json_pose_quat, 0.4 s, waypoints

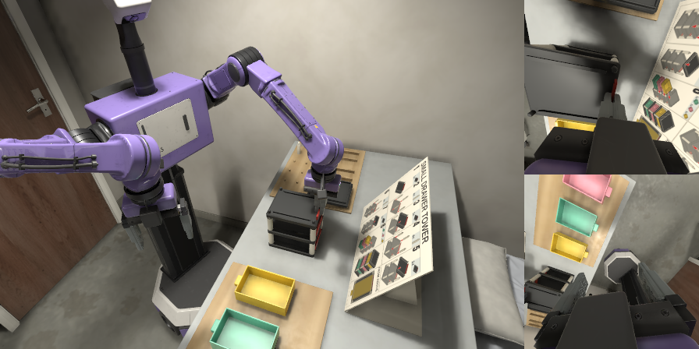R 474 -267 328, 0 0 -100, -58 -82 0, 94. L 607 151 164, -1 -1 -100, 94 33 -1, 4. Base. Camera 941 -434 821, -55 57 -62, 75 65 -7
{"right": {"position": [0.474, -0.267, 0.328], "rotation": [0.001, -0.953, 0.302, 0.000], "gripper": 0.094}, "left": {"position": [0.607, 0.151, 0.164], "rotation": [0.002, -0.577, -0.817, 0.006], "gripper": 0.004}, "base": [0.000, 0.000, 0.000]}

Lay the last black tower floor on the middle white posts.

{"left": {"position": [0.607, 0.151, 0.158], "rotation": [0.003, -0.577, -0.817, 0.007], "gripper": 0.000}}
